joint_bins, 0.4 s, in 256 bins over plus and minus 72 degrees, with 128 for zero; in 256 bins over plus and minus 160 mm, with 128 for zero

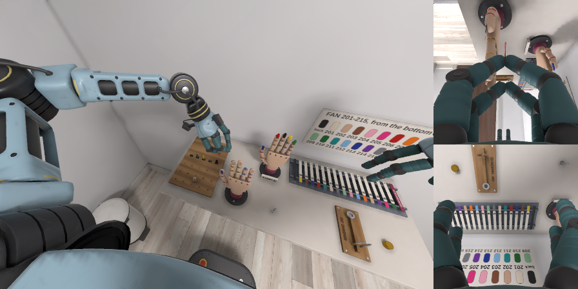R joints 113 72 -93 109 103 -106 -51, 419 -329 316, 0 0 -100, 0 100 0, 112, tips 19 -66 131, 19 66 131, -19 66 131, -19 -66 131. L joints 120 56 -117 117 -57 57 48, 426 107 250, 1 -50 -87, 100 0 1, 0, tips 19 5 131, 19 -8 131, -19 -6 130, -19 5 130. Torso joints 718. Base. Camera 127 25 616, 63 22 -75, 33 -94 0

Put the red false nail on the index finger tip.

128 128 128 128 128 128 128 255 128 128 128 128 128 128 128 128 128 128 128 128 133 117 130 133 129 122 142 0 128 128 128 128 128 128 128 128 128 128 128 128 129 128 128 128
